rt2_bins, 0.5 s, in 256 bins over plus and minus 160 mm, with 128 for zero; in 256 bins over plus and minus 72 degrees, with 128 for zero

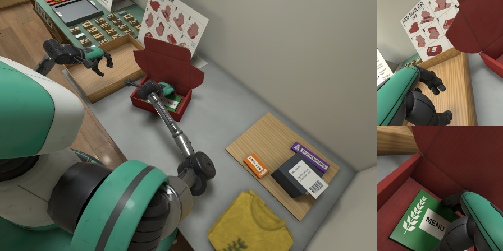R 547 4 15, 3 1 -100, 100 0 3, 96, tips 14 -16 121, 21 107 124, 4 106 125, -13 107 121, -28 101 104. L 519 254 133, 17 -1 -98, -98 9 -18, 37, tips 15 -21 125, 23 -73 126, 7 -73 125, -10 -40 67, -21 -39 60. Base. Camera 45 -303 734, 50 16 -85, 38 -93 4

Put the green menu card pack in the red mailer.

0 128 128 128 128 128 128 0 129 126 126 128 129 127 128 134 125 128 129 128 128 132 125 128 128 128 128 128 128 155 128 128 128 128 128 128 128 128 128 128 128 128 128 128 128 128 128 128
